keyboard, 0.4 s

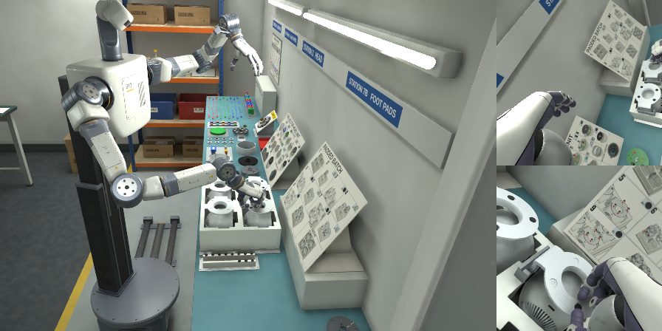R 42 766 1104, 4 100 2, 96 -4 27, 4, tips 18 32 106, 18 59 108, 7 44 70, -10 41 63, -21 40 57. L -5 357 1564, 0 100 0, -81 0 59, 96, tips 15 21 118, 21 -114 119, 4 -115 121, -13 -115 117, -28 -113 96. Base. Camera 929, 2 47 88, 100 -4 0

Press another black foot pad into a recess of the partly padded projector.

R> r3 x1 index 1 1 0 middle -1 0 2 ring 0 0 2 little 0 0 2
